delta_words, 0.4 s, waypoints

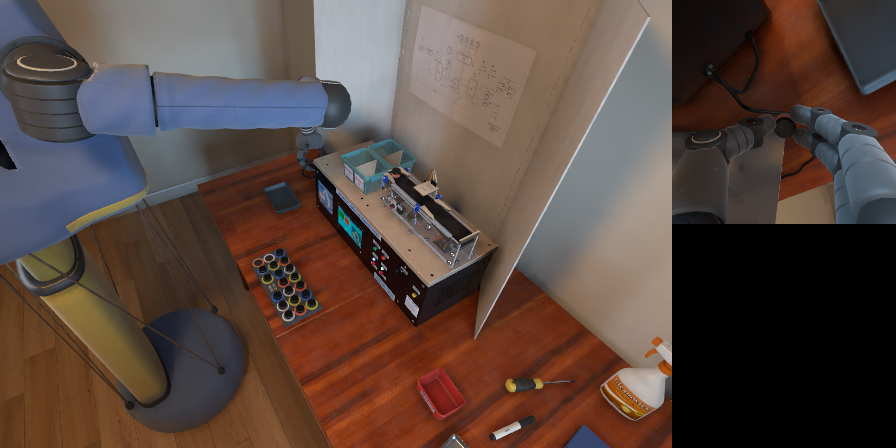R -88 959 1313, 9 99 10, -98 7 19, 18, tips 0 -21 176, 15 16 176, -15 23 178. Base. Camera 1077, 0 71 71, 100 -1 0

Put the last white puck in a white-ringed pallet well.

R left 74 down 22 near 74 tipnear 1 ccw 2 tipleft 1 close 15t500505498i500501500m500493498 B500500500
